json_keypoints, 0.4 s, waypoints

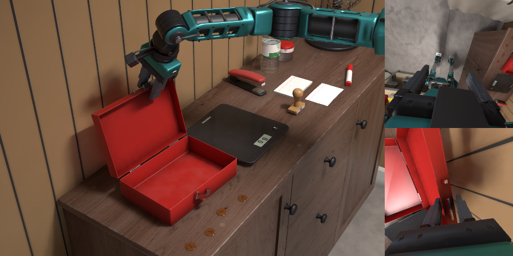R 339 -766 206, -4 -44 -90, -8 -90 44, 35. L 410 -23 407, 0 0 -100, 0 -100 0, 94. Camera 1205 24 853, -66 -50 -55, -59 81 -2
{"right": {"points": [343.9, -713.9, 313.9, 341.2, -741.4, 193.9, 336.6, -791.0, 218.2]}, "left": {"points": [409.5, -22.6, 527.2, 409.6, -79.8, 407.3, 409.4, 34.2, 407.1]}}

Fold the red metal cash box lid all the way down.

{"right": {"points": [345.6, -686.7, 316.7, 343.1, -714.3, 196.7, 338.6, -763.9, 221.0]}, "left": {"points": [409.4, -22.4, 527.2, 409.5, -79.6, 407.3, 409.3, 34.4, 407.1]}}
